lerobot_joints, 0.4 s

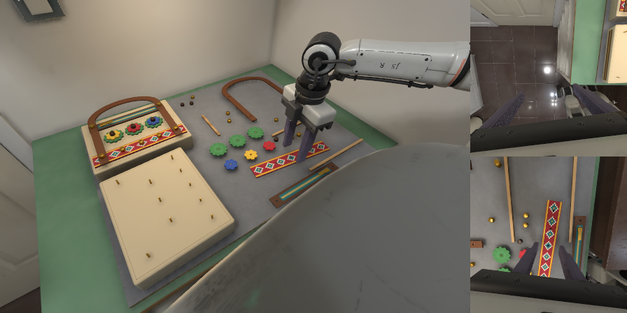R joints 121 93 -128 116 -95 84 -49, 338 -450 46, 0 0 -100, -96 29 0, 54. L joints 145 60 -126 113 118 -93 45, 380 300 247, 0 0 -100, 0 -100 0, 128. Torso joints 372. Base. Head -41 48. Camera 129 -52 489, 50 -44 -75, -66 -75 0
{"right_j1.pos": 121.5, "right_j2.pos": 93.0, "right_j3.pos": -128.5, "right_j4.pos": 115.9, "right_j5.pos": -94.5, "right_j6.pos": 84.3, "right_j7.pos": -49.4, "right_grip.pos": 42, "left_j1.pos": 144.7, "left_j2.pos": 59.6, "left_j3.pos": -125.7, "left_j4.pos": 112.7, "left_j5.pos": 118.1, "left_j6.pos": -93.3, "left_j7.pos": 45.4, "left_grip.pos": 100, "t1.pos": 371.9, "forward.pos": 0.0, "left.pos": 0.0, "turn_left.pos": 0.0, "pan.pos": -41.5, "tilt.pos": 48.2}

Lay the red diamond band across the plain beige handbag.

{"right_j1.pos": 118.6, "right_j2.pos": 91.8, "right_j3.pos": -130.2, "right_j4.pos": 115.1, "right_j5.pos": -95.8, "right_j6.pos": 79.7, "right_j7.pos": -49.4, "right_grip.pos": 42, "left_j1.pos": 144.7, "left_j2.pos": 59.7, "left_j3.pos": -125.7, "left_j4.pos": 112.7, "left_j5.pos": 118.1, "left_j6.pos": -93.3, "left_j7.pos": 45.4, "left_grip.pos": 100, "t1.pos": 371.9, "forward.pos": -0.1, "left.pos": 0.0, "turn_left.pos": 0.0, "pan.pos": -41.4, "tilt.pos": 48.2}
